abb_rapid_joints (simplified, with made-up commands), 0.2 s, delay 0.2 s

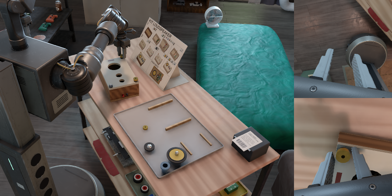R joints 103 -8 -133 46 -64 40 -15, 664 -81 919, 0 0 -100, -28 -96 0, 33. L joints 144 56 -131 126 -80 26 -30, 402 400 1052, 0 0 -100, -3 -100 0, 36. Torso joints 694. Base. Camera -653 -958 1892, 68 36 -64, 48 -88 1
T_ROB_R: MoveAbsJ [103.3,-8.1,-133.2,45.8,-64.1,40.1,-15.3], v10, fine, tool0;
T_ROB_R: g_MoveTo 32.9;
T_ROB_L: MoveAbsJ [143.9,56.1,-130.8,125.5,-79.7,26.1,-30.4], v10, fine, tool0;
T_ROB_L: g_MoveTo 36.4;
Set_torso [694.4];
Set_base [0.0,0.0,0.0];

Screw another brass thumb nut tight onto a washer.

T_ROB_R: MoveAbsJ [103.7,-7.8,-134.0,47.0,-62.7,40.4,-69.1], v30, fine, tool0;
T_ROB_L: MoveAbsJ [143.9,56.1,-130.8,125.6,-79.7,26.0,-30.3], v10, fine, tool0;
